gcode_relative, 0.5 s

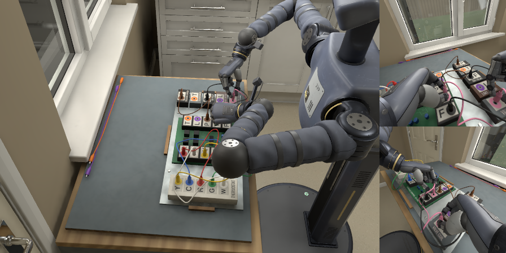R 352 -182 82, -23 45 -87, 87 49 3, 0, tips 15 37 124, 16 59 125, 6 45 63, -11 43 56, -22 42 51. L 409 -61 78, 15 -51 -85, -98 1 -18, 0, tips 15 -37 124, 16 -59 126, 7 -45 63, -10 -43 56, -22 -42 51. Base. Camera 445 889 977, 5 -70 -71, -100 -8 1

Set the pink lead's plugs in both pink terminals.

T1 G91 G1 X0.0 Y0.1 Z-6.2 A0.0 B0.0 C0.0 S0.0
T1 M100 (thumb) 0.1 3.0 -0.6
T1 M100 (index) 0.8 -3.8 -1.5
T2 G91 G1 X-0.1 Y-0.3 Z-5.5 A-0.1 B-0.1 C0.0 S0.5
T2 M100 (thumb) -0.9 -1.1 -0.3
T2 M100 (index) -0.3 1.0 -0.2
